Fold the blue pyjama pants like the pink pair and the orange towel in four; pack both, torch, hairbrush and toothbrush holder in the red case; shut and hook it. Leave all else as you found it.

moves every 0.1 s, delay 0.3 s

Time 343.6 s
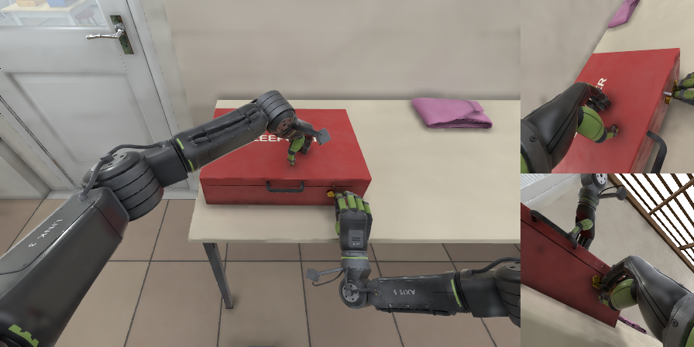C548 R555637348502525597501403525013t515532624i521561625m504560625r487558622l472560609e605596277 L527617375501600502442502419040t515481624i521426625m504425625r487425622l473423609e450573310 E500548

Rt502518493i500491496m500493497
Rt503524490i499487495m501492496
Ri499487495
Rm500491497r500499500l500499500
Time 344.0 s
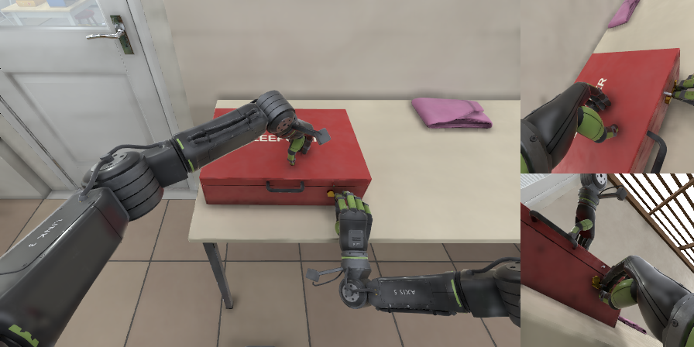C548 R555637348502525597501403525009t515535624i521559625m504559626r487553621l472555609e605596277 L527617375501600502442502419040t515481624i521426625m504425625r487425622l473423609e450573310 E500548

hold
Rt502522491
Lt503495499
hold
hold
Lt502494499
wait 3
Lt503494500
hold
hold
R500499500499500498500
R500499500499500494500e502495504
R500498500499500491500 Lt503494501
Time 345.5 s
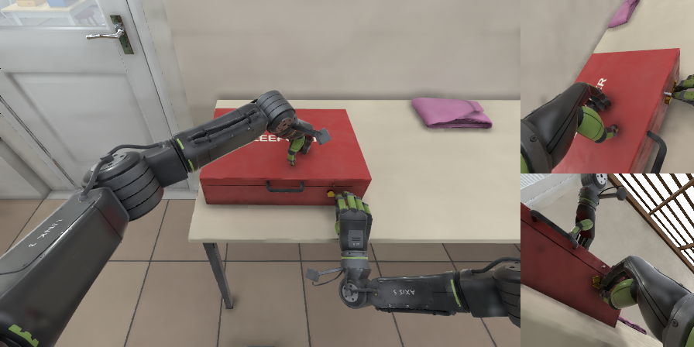C548 R555637348502525597501403525008t515536624i521558625m503559626r487553621l472555609e605596277 L527617375501600502442502419040t515481624i521426625m504425625r487425622l473423609e450573310 E500548

R500497500499500489500
R501496500500500487500
R500496500500500487500
R500496500499500487500
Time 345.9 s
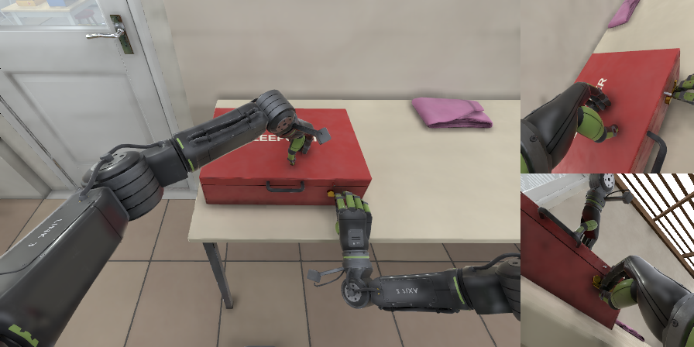C548 R555636348505526597491404526007t516536624i521558625m503558626r487553621l472555609e606595278 L527617375501600502442502419040t515481624i521426625m504425625r487425622l473423609e450573310 E500548

R500497500499500487500
R500497500500499487500
R500497500501499487500 Lt502494499
R500497500501499488500e502493504
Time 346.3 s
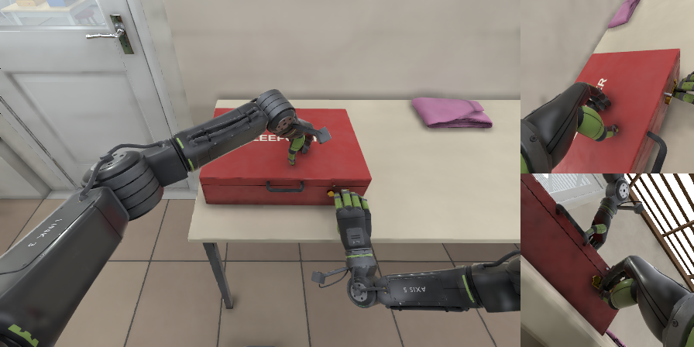C548 R555635348510525596472408527007t516535624i521558625m503558626r487553621l472555609e608592278 L527617375501600502442502419040t515481625i521426625m504425625r487425622l473423609e450573310 E500548

R499497500502499488500
R499497500503498488500
R499498500503498488500
R499498500503497488500
